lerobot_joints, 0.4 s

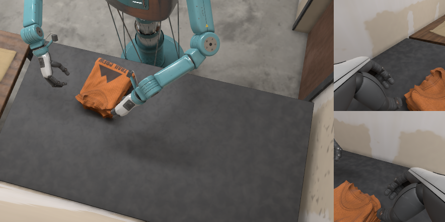R joints 43 32 -46 83 66 -49 26, 545 -107 181, -13 55 -82, 98 22 -1, 32, tips 15 24 124, 21 70 126, 5 71 126. L joints 45 36 -45 81 65 -53 24, 561 166 183, -11 -46 -88, -98 18 3, 32, tips 15 -23 124, 21 -70 125, 4 -70 125. Torso joints 438. Base. Camera 876 573 1528, -27 -15 -95, -43 90 -2
{"right_j1.pos": 43.2, "right_j2.pos": 32.1, "right_j3.pos": -45.9, "right_j4.pos": 83.2, "right_j5.pos": 65.9, "right_j6.pos": -48.8, "right_j7.pos": 26.2, "right_grip.pos": 33, "right_thumb_x.pos": 15.0, "right_thumb_y.pos": 23.7, "right_thumb_z.pos": 124.4, "right_index_x.pos": 21.4, "right_index_y.pos": 69.9, "right_index_z.pos": 125.6, "right_middle_x.pos": 4.5, "right_middle_y.pos": 70.6, "right_middle_z.pos": 125.7, "left_j1.pos": 45.5, "left_j2.pos": 35.7, "left_j3.pos": -44.7, "left_j4.pos": 81.1, "left_j5.pos": 64.6, "left_j6.pos": -52.8, "left_j7.pos": 24.2, "left_grip.pos": 33, "left_thumb_x.pos": 15.2, "left_thumb_y.pos": -23.4, "left_thumb_z.pos": 124.3, "left_index_x.pos": 21.1, "left_index_y.pos": -70.3, "left_index_z.pos": 125.4, "left_middle_x.pos": 4.4, "left_middle_y.pos": -70.3, "left_middle_z.pos": 125.1, "t1.pos": 438.0, "forward.pos": 0.0, "left.pos": 0.0, "turn_left.pos": 0.0}

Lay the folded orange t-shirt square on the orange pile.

{"right_j1.pos": 41.0, "right_j2.pos": 35.6, "right_j3.pos": -45.3, "right_j4.pos": 90.8, "right_j5.pos": 63.8, "right_j6.pos": -50.5, "right_j7.pos": 31.3, "right_grip.pos": 55, "right_thumb_x.pos": 14.9, "right_thumb_y.pos": 10.5, "right_thumb_z.pos": 124.4, "right_index_x.pos": 21.4, "right_index_y.pos": 83.3, "right_index_z.pos": 125.6, "right_middle_x.pos": 4.5, "right_middle_y.pos": 83.8, "right_middle_z.pos": 125.8, "left_j1.pos": 42.4, "left_j2.pos": 39.9, "left_j3.pos": -43.6, "left_j4.pos": 89.6, "left_j5.pos": 63.8, "left_j6.pos": -53.9, "left_j7.pos": 28.8, "left_grip.pos": 58, "left_thumb_x.pos": 15.2, "left_thumb_y.pos": -9.0, "left_thumb_z.pos": 124.3, "left_index_x.pos": 21.1, "left_index_y.pos": -84.7, "left_index_z.pos": 125.4, "left_middle_x.pos": 4.4, "left_middle_y.pos": -84.7, "left_middle_z.pos": 125.1, "t1.pos": 438.0, "forward.pos": -0.1, "left.pos": 0.2, "turn_left.pos": 0.0}
